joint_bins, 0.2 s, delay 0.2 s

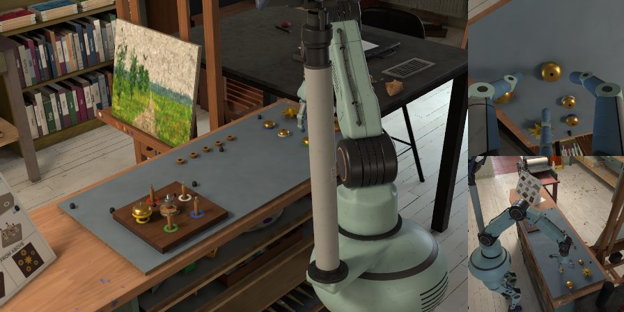R joints 37 33 91 5 51 -78, 430 -327 981, 1 0 -100, 79 62 1, 85, tips 0 -50 147, 44 25 147, -44 25 147. Torso joints 302. Base. Camera -737 1057 1877, 65 -58 -49, -68 -73 -3

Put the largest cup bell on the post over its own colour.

139 145 100 128 140 118 154 128 128 128 128 128 128 128 128 128 128 128 128 128
